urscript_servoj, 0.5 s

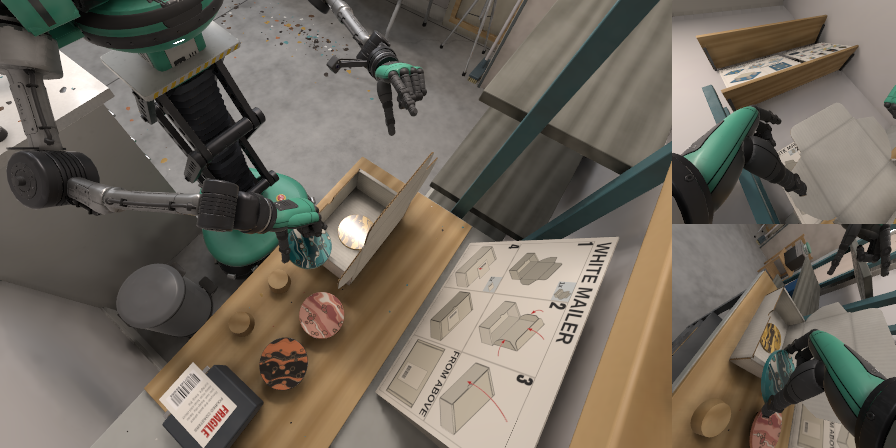R joints 43 35 -37 89 70 -68 -65, 560 -129 132, 39 -3 -92, 6 100 -1, 64, tips 15 -10 124, 15 94 127, 6 45 63, -10 43 56, -22 41 51. L joints 16 46 -24 109 -3 4 52, 566 141 262, 75 -49 -44, -37 24 -90, 72, tips 15 12 123, 15 -105 124, 6 -44 74, -10 -40 66, -21 -39 60. Torso joints 359. Base. Camera 752 -286 715, -26 34 -90, 75 66 4
servoj([0.7567, 0.6032, -0.6531, 1.5522, 1.2256, -1.1801, -1.1374]) # right
rq_move(84) # right
set_thumb([0.015, -0.010, 0.124]) # right
set_index([0.015, 0.094, 0.127]) # right
set_middle([0.006, 0.045, 0.063]) # right
set_ring([-0.010, 0.043, 0.056]) # right
set_little([-0.022, 0.041, 0.051]) # right
servoj([0.2712, 0.7967, -0.4222, 1.8953, -0.0548, 0.0636, 0.8998]) # left
rq_move(64) # left
set_thumb([0.015, 0.012, 0.123]) # left
set_index([0.015, -0.105, 0.124]) # left
set_middle([0.006, -0.044, 0.074]) # left
set_ring([-0.010, -0.040, 0.066]) # left
set_little([-0.021, -0.039, 0.060]) # left
set_torso([0.359])
set_base([0.000, 0.000, 0.0000])

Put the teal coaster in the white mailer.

servoj([0.8625, 0.3220, -0.7887, 1.3455, 1.0488, -1.0962, -1.0390]) # right
rq_move(124) # right
set_thumb([0.015, 0.007, 0.128]) # right
set_index([0.015, 0.085, 0.128]) # right
set_ring([-0.011, 0.043, 0.056]) # right
set_little([-0.021, 0.040, 0.051]) # right
servoj([0.2709, 0.7956, -0.4220, 1.8951, -0.0552, 0.0651, 0.8992]) # left
rq_move(65) # left
set_index([0.015, -0.106, 0.124]) # left
set_ring([-0.010, -0.040, 0.067]) # left
set_base([0.000, 0.000, 0.0002])
